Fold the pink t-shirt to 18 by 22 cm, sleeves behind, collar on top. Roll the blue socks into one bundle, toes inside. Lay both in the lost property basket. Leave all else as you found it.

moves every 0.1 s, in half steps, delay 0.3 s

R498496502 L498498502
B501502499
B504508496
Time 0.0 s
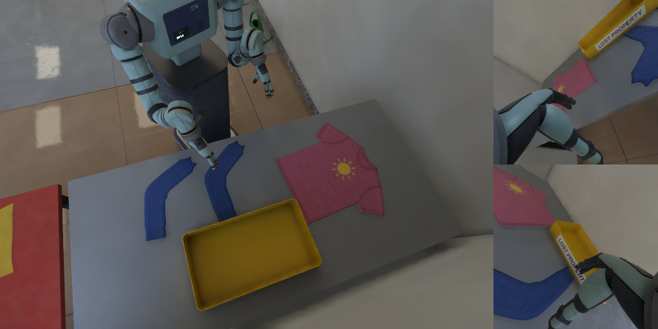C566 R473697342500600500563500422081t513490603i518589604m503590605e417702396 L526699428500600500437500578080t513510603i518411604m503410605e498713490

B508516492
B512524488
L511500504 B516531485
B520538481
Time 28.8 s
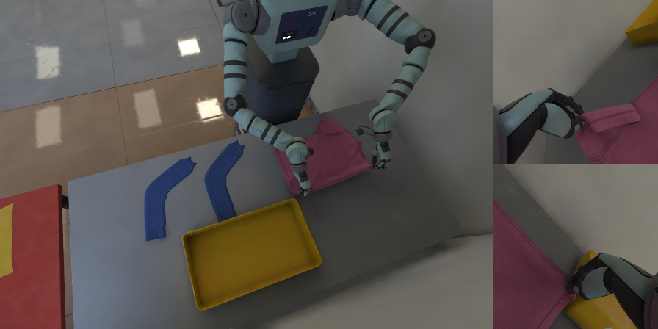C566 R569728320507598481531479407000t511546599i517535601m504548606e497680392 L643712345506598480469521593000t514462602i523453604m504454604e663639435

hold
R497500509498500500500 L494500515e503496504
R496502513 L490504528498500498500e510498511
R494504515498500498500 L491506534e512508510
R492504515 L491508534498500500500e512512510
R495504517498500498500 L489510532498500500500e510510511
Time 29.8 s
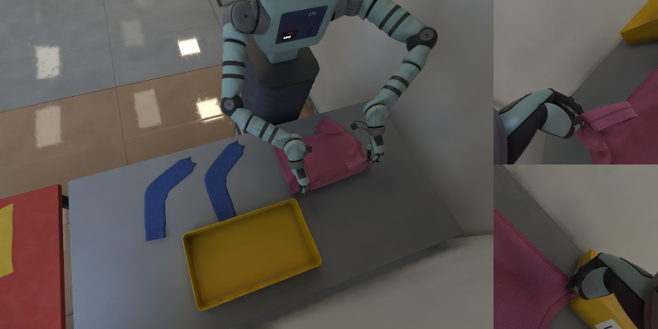C566 R568730324508597478531477408000t511546599i517535601m504548606e494683394 L641715353507597478470523592000t514462602i523453604m504454604e666640438

R495508517 L491518532496500499500
R495506519498500498500 L489520532
R493508519496500499500e491506507 L491522532498500498500
R493508517496500499500 L491524532496500499500
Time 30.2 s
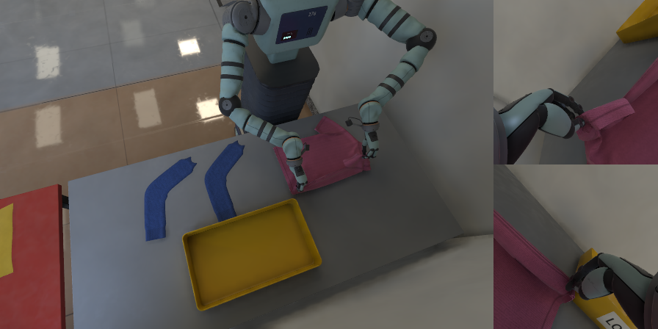C566 R567732328508597476531475408000t511546599i517535601m504548606e491686396 L639720361508597476470525592000t514462602i523453604m504454604e669645442

R493508517 L490524530
R494508515498500498500 L492524528498500498500e501520506
R496508513496500499500 L494524525496500499500e499520504
R496510513 L493526521
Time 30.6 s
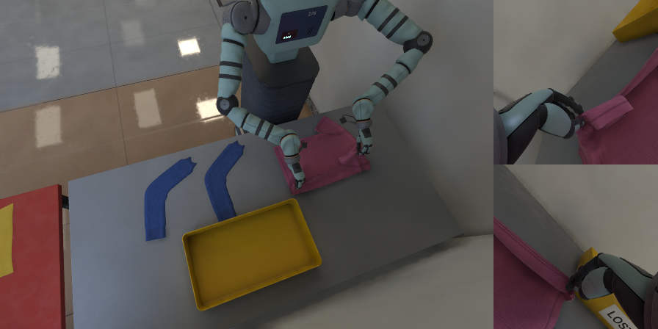C566 R566735331509596474531473409000t511546599i517535601m504548606e489688399 L637726367509596474470528591000t514462602i523453604m504454604e671650445

R496510511496500499500 L493528519498500498500
R495510509 L493530519496500499500
R498512510498500498500 L495528517
R498512510496500499500 L494526515496500499500
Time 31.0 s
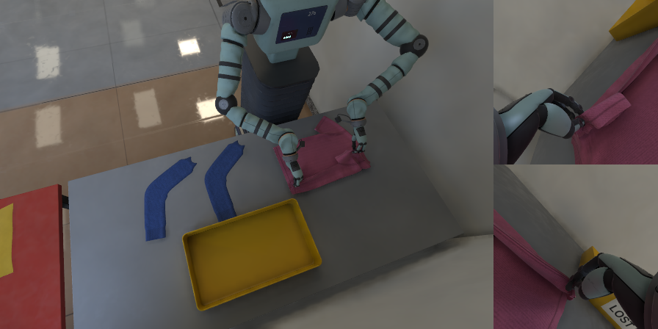C566 R565737333510595471530470410000t511546599i517535601m504548606e488690401 L636732372510595472470530591000t514462602i523453604m504454604e671655446

R497508507 L494524515
R497506507498500498500 L496518511498500498500
R499504506498500498500 L497510507496500499500
L499504504
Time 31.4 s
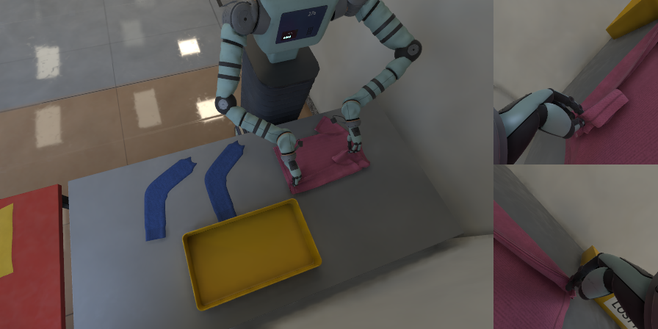C566 R565740335510594469530467410000t511546599i517535601m504548606e487692403 L634739375510594469470533590000t514462602i523453604m503454604e670661448

R498498502498500500500
hold
hold
hold
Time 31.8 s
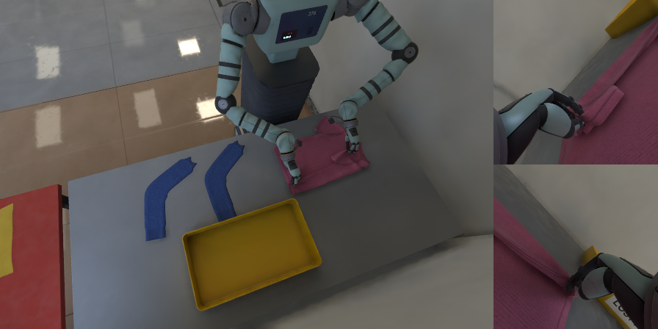C566 R564741335511594468530466411000t511546599i517535601m504548606e487693404 L634740376511594467470535589000t514462602i523453604m503454604e669663449

hold
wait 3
Le497494492
R500498500504500501500 L502498500504494501500
R500498500510500502500 L505500495511488504500
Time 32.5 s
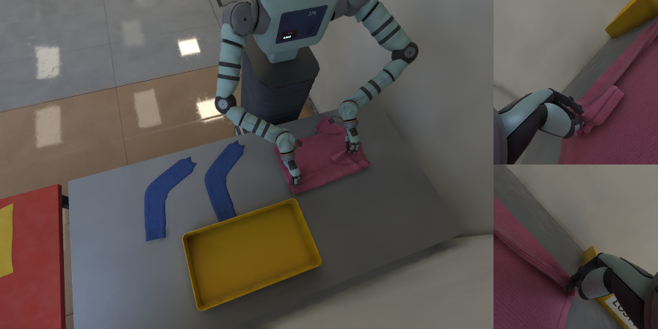C566 R564741335511594467530466411000t511546599i517535601m504548606e487693404 L634740376511594467470535589000t514462602i523453604m503454604e669663449

R500498502513500504500 L507500493511486504500
R498500502511500504500 L507500493511484504500t503477487
R498500500511500504500 L507500493511484504500
R500498500510500502500 L505498493511486504500
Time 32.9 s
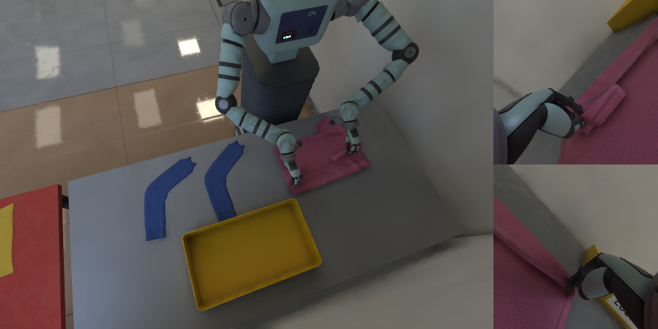C566 R564742335509596473530472409000t511546599i517535601m504548606e488692402 L635741375511596473463529588000t514462602i523453604m503454604e668662447

R500498502508500501500 L504498497507492503500
hold
hold
hold
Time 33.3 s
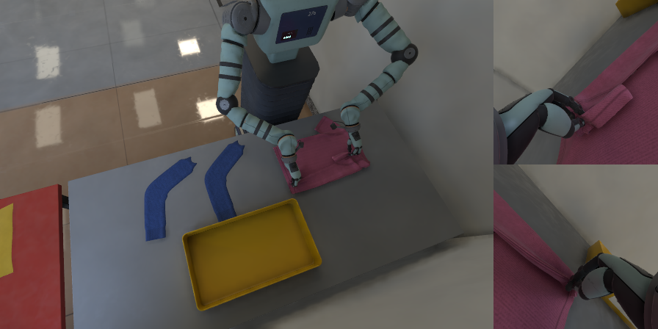C566 R564742336507598480531479407000t511546599i517535601m504548606e489690401 L637742373510598481454521586000t514462602i523453604m503453604e667662444

Rt505513492i499493496m500489494 Lt502479489i494516493
Rt503502499i500501500m500494497 Lt500490496i494509497m500503499
Rt502488504i501510504m500499499 Lt499504501i495502500m500499501
Rt502483505i501514504m501502500 Lt499509502i495498500m500497501
Rt502480506m501502500 Lt500510502i497499500m500497501
Rt503479506 Lt500508502
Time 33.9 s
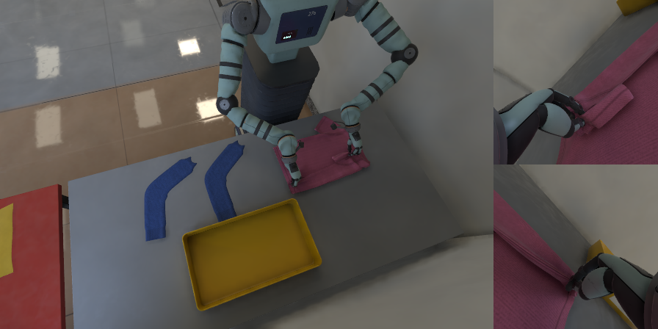C566 R564742336507598481531479407000t511546599i517536601m502548605e489690401 L637742373510598481454521586000t513462602i521452605m503453604e667662445

Rt504488504 Lt500503501
Rt501498501
Rt500499500i500505501m500503500 Lt500502500i501496500m500497500
R498496502t500499499
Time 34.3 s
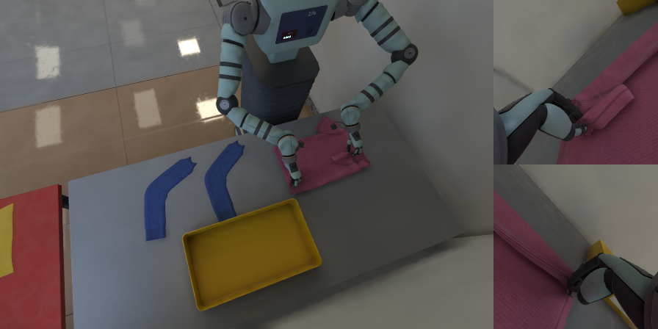C566 R564742336507598481531479407008t512528605i518548605m503550605e489690401 L637742373510598481454521586008t513472605i517451605m503450605e667662445

Lm500497500
hold
hold
hold
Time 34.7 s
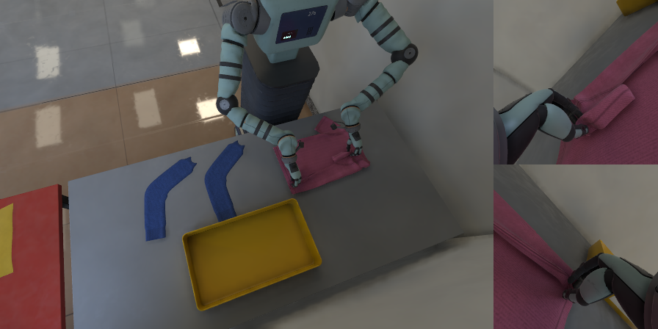C566 R564742336507598481531479407013t513526605i518552605m503551605e489690401 L637742373510598481454521586012t513473605i518448605m503448605e667662445

Rt500496501i500504500m500504500 Lt500504500i500496500m500496500
R499496504t500496501 L498496502
Rt500497500
hold
hold
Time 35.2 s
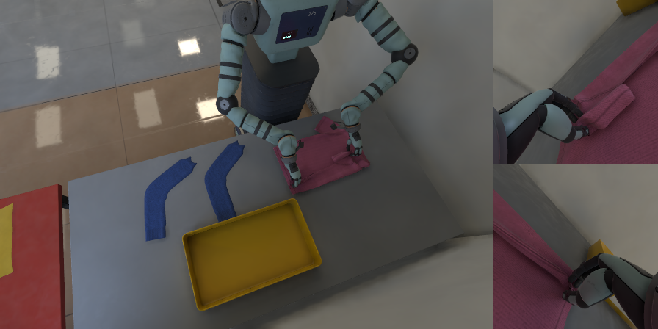C566 R564742336507598481531479407019t513523605i518555606m503555606e489690401 L637742373510598481454521586019t512476605i518444605m503444605e667662445

hold
Rt500496500i500503500m500504500 L500496502t500504500i500497500m500497500
R498496502
R499494504t500495500i500504500m500504500 L498496502t500505500i500496500m500496500
Rt500495500i500505500m500505500 L499494504t500505500i500495500m500495500
R499492506500500502500 L499492504502500500500
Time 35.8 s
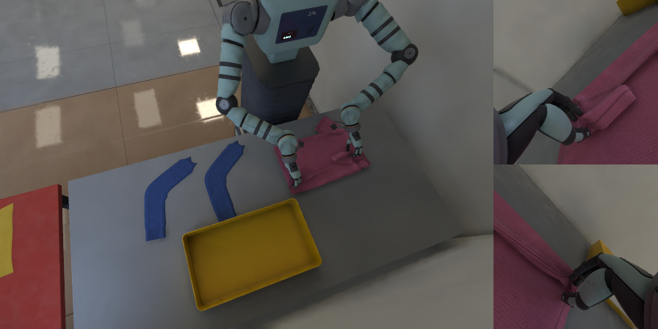C566 R564742336507598481531479407023t513522604i518557606m503557606e489690401 L637741373510598481454521586023t512478605i518442605m503443605e667661445

R497488507502500502500 L497488505504500501500
R497480509506500501500 L497480507505500503500
R496468511507500503500e494484487 L497470509505500503500
R496460513507500503500 L497462509507500503500e510466496
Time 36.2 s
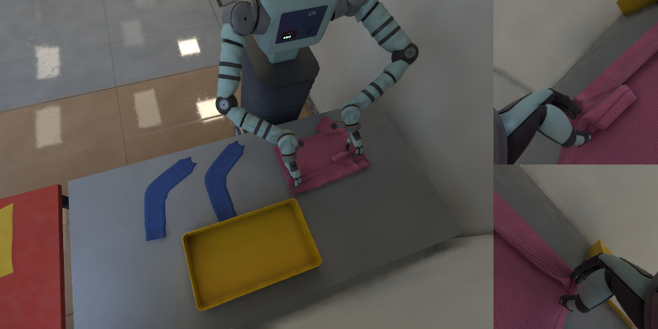C566 R564741337506598481531480407035t513516604i518563606m503563606e488690401 L637741374510598482454520586035t512484605i518437605m503437605e667660445

R496454515506500501500 L496456511507500503500
R494450515507500503500 L496452513507500503500
R494446515507500503500 L494448513507500503500
R496456513504500501500 L496458511505500503500
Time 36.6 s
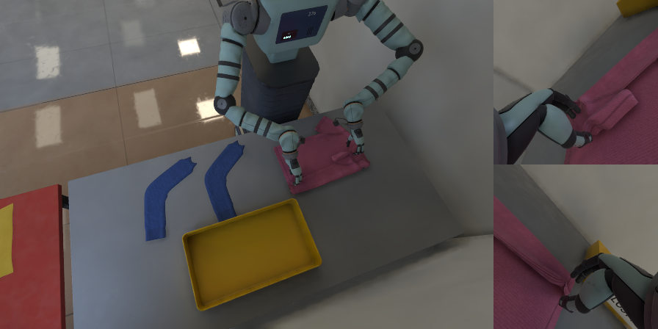C566 R563735339505599486531485406036t513515604i518564606m503564606e486687399 L636734375507599486453515587036t512485605i518436605m503436605e670654445

R497478509 L497478505
L498494502
hold
hold
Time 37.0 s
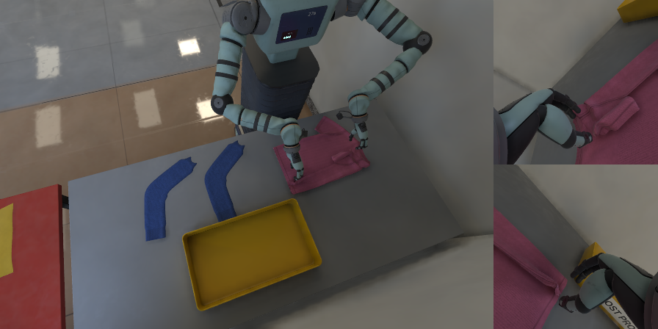C566 R562725342503599489532489406036t513515604i518564606m503564606e484685397 L635725378505599490453511588036t512485605i518436605m503436605e672649446

R492500526502500500500 L490512485504498501500
R483504549504500501500 L479528471507496503500
R480506556 L477532469507496505500e464518465
R482506555502500502500 L480530473509498505500i500501500m500501500
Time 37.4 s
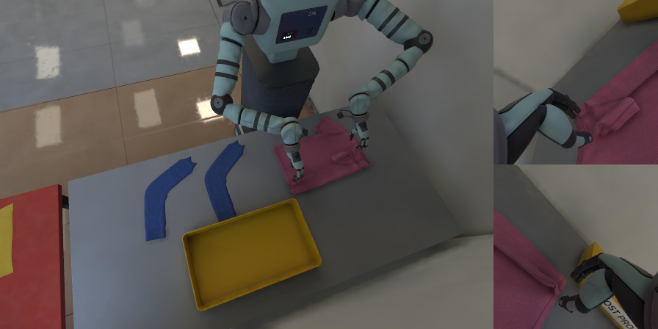C566 R562725342503599490531489406036t513515604i518564606m503564606e483686398 L635726377505599491453510588036t512485605i518436605m503436605e670650445

R484506553504500501500e478510517 L485528480509498505500
R486506551e480508515 L490528487507498503500
R485506549502500502500e482510517 L495528495502498502500
R485506545502500502500e485510519 L498530500
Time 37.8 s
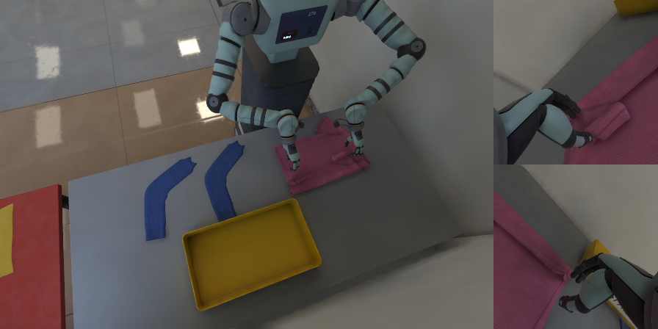C566 R558727354503600492532492405036t513515604i518564606m503564606e478689403 L630733371502600498451503587036t512485605i518436605m503436605e663654438

R486508543504500501500e486510516 L498530502
R488508540504500501500 L498526502
R489506536 L500520502
R491506534504500501500 L500514502t500502500i500498500m500497500
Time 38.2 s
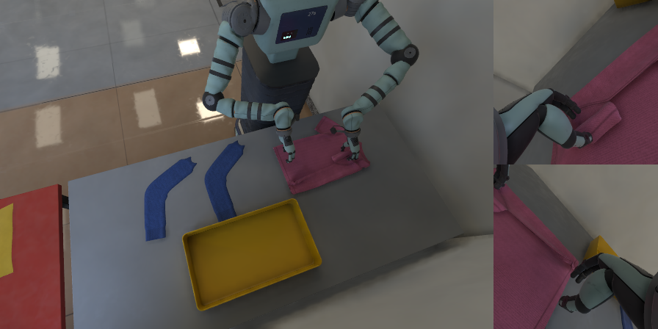C566 R555729364502600494532494405036t513515604i518564606m503564606e473691407 L629741369500600500449500586036t512485605i518437605m503437605e660658437

R492506530 L498506502
R492506528502500502500 Li500497500
R493506523502500502500 Lt501503499i500495500m500495500
R495506519504500501500 L498500502t501502500
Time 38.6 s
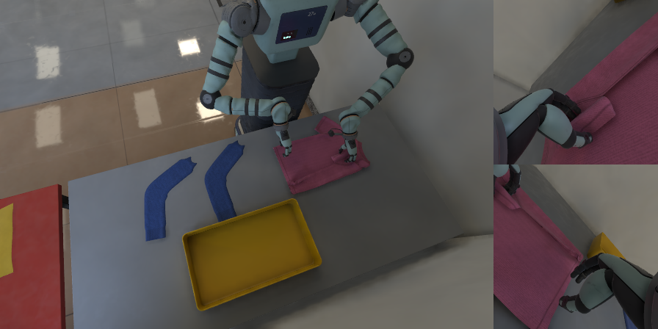C566 R553731371501600496532496405036t513515604i518564606m503564606e471693410 L629745369500600500449500586036t512485605i518437605m503437605e659661437

R496506513 L499500504t500505500i499492500m501492500
R497506509502500500500 L497498505t500502500i499494500m501494501
R497506507502500500500 L497498505t500505500i499491500m501491501
R497508507 L499498504t500503500i500494500m500494501
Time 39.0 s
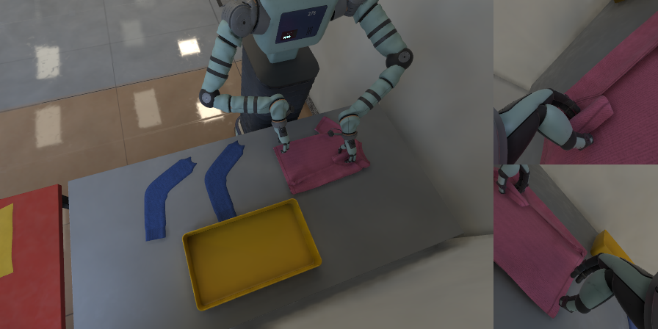C566 R551733377500600499532499405036t513515604i518564606m503564606e470695413 L629745369500600499449501586042t513488604i518433605m503433605e659661437

R499508506 L499500506t500506500i500492500m500491500
R499508506 L499500506t500503500i500495500m500494500
R499508504 L499498506t500506500i500493500m500492500
R501506504 L497498509m500494500
